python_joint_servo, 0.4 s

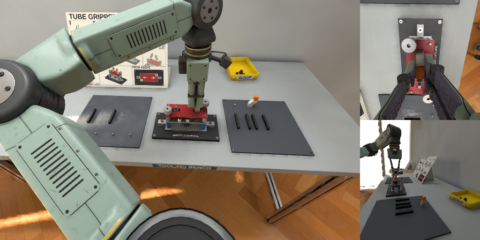R joints -56 110 69 111 62 99 30, 635 -43 982, 0 -3 -100, -100 4 0, 13. Torso joints 591. Base. Camera 235 1 1321, 68 1 -73, 1 -100 0
arm.servo_j([-0.978, 1.924, 1.210, 1.943, 1.090, 1.729, 0.530])
arm.gripper.move(0.013)
torso.move(0.591)
base.move(0.000, 0.000, 0.000)

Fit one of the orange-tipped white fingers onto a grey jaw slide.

arm.servo_j([-0.979, 1.912, 1.227, 1.958, 1.105, 1.714, 0.526])
arm.gripper.move(0.000)
